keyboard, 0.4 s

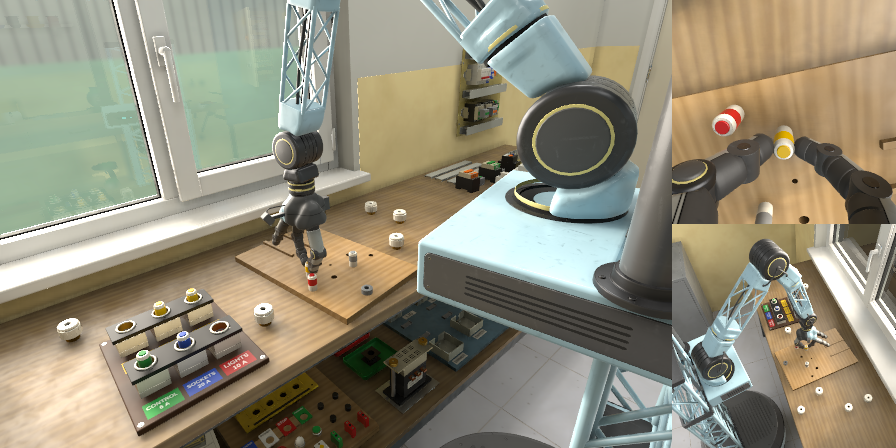R -92 484 856, 0 100 0, -51 0 86, 18, tips 0 -22 176, 30 124 157, 0 19 179, -30 125 157. Camera 544, -2 41 91, 100 5 0

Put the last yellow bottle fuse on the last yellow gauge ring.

> r11 x17 thumb 0 7 -3 index 0 -10 7 middle 0 -11 -5 ring 0 -10 7
